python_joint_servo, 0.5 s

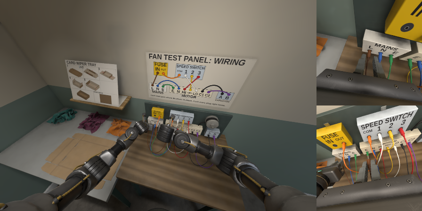R joints 42 13 -66 101 -3 -98 -100, 587 -71 1057, 68 -17 -71, -24 -97 0, 10. L joints 34 6 -41 68 -9 -50 -142, 702 75 949, 68 -17 -71, -24 -97 0, 21. Torso joints 935. Base. Head 0 40. Camera 137 -1 1641, 76 0 -64, 0 -100 0
right.servo_j([0.734, 0.231, -1.155, 1.771, -0.059, -1.706, -1.748])
right.gripper.move(0.010)
left.servo_j([0.595, 0.109, -0.708, 1.189, -0.157, -0.872, -2.477])
left.gripper.move(0.021)
torso.move(0.935)
base.move(0.000, 0.000, 0.000)
head.move(0.000, 0.699)

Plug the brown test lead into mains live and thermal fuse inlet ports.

right.servo_j([0.763, 0.169, -1.176, 1.690, -0.058, -1.694, -1.735])
right.gripper.move(0.000)
left.servo_j([0.443, 0.159, -0.453, 1.685, -0.397, -1.227, -2.435])
